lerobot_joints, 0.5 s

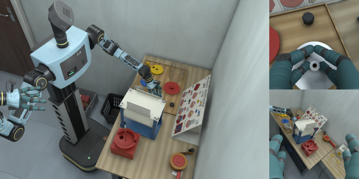R joints 15 56 69 124 -46 111 -112, 247 -332 622, 51 75 -41, 85 -41 33, 112, tips 19 -66 131, 19 66 131, -19 66 131, -19 -66 131. L joints -10 34 -1 94 33 -45 92, 491 382 62, 60 -3 -80, -3 -100 1, 0, tips 19 6 130, 19 -7 131, -19 -14 131, -19 17 131. Torso joints 903. Base. Camera 938 -624 1480, -34 52 -78, 83 56 2
{"right_j1.pos": 15.3, "right_j2.pos": 56.4, "right_j3.pos": 68.8, "right_j4.pos": 123.6, "right_j5.pos": -46.3, "right_j6.pos": 111.3, "right_j7.pos": -112.0, "right_grip.pos": 100, "right_thumb_x.pos": 18.6, "right_thumb_y.pos": -65.9, "right_thumb_z.pos": 131.1, "right_index_x.pos": 18.6, "right_index_y.pos": 65.7, "right_index_z.pos": 131.2, "right_middle_x.pos": -18.6, "right_middle_y.pos": 65.7, "right_middle_z.pos": 131.2, "right_ring_x.pos": -18.6, "right_ring_y.pos": -65.8, "right_ring_z.pos": 131.2, "left_j1.pos": -10.0, "left_j2.pos": 33.6, "left_j3.pos": -1.0, "left_j4.pos": 93.6, "left_j5.pos": 32.8, "left_j6.pos": -45.3, "left_j7.pos": 91.7, "left_grip.pos": 0, "left_thumb_x.pos": 18.6, "left_thumb_y.pos": 6.0, "left_thumb_z.pos": 130.4, "left_index_x.pos": 18.6, "left_index_y.pos": -7.1, "left_index_z.pos": 130.5, "left_middle_x.pos": -18.6, "left_middle_y.pos": -14.1, "left_middle_z.pos": 131.4, "left_ring_x.pos": -18.6, "left_ring_y.pos": 16.9, "left_ring_z.pos": 131.3, "t1.pos": 902.5, "forward.pos": 0.0, "left.pos": 0.0, "turn_left.pos": 0.0}

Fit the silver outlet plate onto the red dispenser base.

{"right_j1.pos": 15.3, "right_j2.pos": 56.4, "right_j3.pos": 68.8, "right_j4.pos": 123.5, "right_j5.pos": -46.4, "right_j6.pos": 111.3, "right_j7.pos": -112.1, "right_grip.pos": 100, "right_thumb_x.pos": 18.6, "right_thumb_y.pos": -65.8, "right_thumb_z.pos": 131.2, "right_index_x.pos": 18.6, "right_index_y.pos": 65.7, "right_index_z.pos": 131.2, "right_middle_x.pos": -18.6, "right_middle_y.pos": 65.7, "right_middle_z.pos": 131.2, "right_ring_x.pos": -18.6, "right_ring_y.pos": -65.7, "right_ring_z.pos": 131.2, "left_j1.pos": -9.8, "left_j2.pos": 18.1, "left_j3.pos": 5.1, "left_j4.pos": 97.4, "left_j5.pos": 4.5, "left_j6.pos": -54.3, "left_j7.pos": 115.6, "left_grip.pos": 0, "left_thumb_x.pos": 18.6, "left_thumb_y.pos": 4.2, "left_thumb_z.pos": 130.0, "left_index_x.pos": 18.6, "left_index_y.pos": -4.1, "left_index_z.pos": 129.2, "left_middle_x.pos": -18.6, "left_middle_y.pos": -7.7, "left_middle_z.pos": 129.3, "left_ring_x.pos": -18.6, "left_ring_y.pos": 10.6, "left_ring_z.pos": 129.8, "t1.pos": 902.6, "forward.pos": 0.0, "left.pos": 0.1, "turn_left.pos": 0.0}
